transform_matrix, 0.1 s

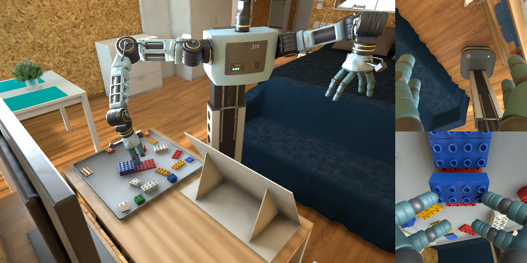R 232 -521 62, -4 27 -96, -99 -12 1, 47, tips 19 -33 116, 19 30 114, -19 20 110, -19 -20 110. L 509 214 393, 0 0 -100, 0 -100 0, 112, tips 19 66 131, 19 -66 131, -19 -66 131, -19 66 131. Base. Camera 1164 -471 733, -83 19 -52, 23 97 -2
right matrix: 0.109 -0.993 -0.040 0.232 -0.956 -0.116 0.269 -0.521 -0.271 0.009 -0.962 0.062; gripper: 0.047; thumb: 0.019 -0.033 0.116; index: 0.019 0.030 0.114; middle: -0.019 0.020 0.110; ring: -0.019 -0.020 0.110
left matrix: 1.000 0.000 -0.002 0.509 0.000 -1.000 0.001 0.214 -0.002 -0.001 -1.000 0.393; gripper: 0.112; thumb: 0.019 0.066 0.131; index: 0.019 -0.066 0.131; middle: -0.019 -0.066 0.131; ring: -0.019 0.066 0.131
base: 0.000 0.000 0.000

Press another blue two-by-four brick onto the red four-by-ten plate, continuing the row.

right matrix: 0.110 -0.993 -0.033 0.231 -0.957 -0.115 0.268 -0.521 -0.270 0.002 -0.963 0.052; gripper: 0.032; thumb: 0.019 -0.021 0.111; index: 0.019 0.012 0.103; middle: -0.019 0.016 0.108; ring: -0.019 -0.016 0.108
left matrix: 1.000 0.000 -0.001 0.508 0.000 -1.000 0.000 0.214 -0.001 0.000 -1.000 0.393
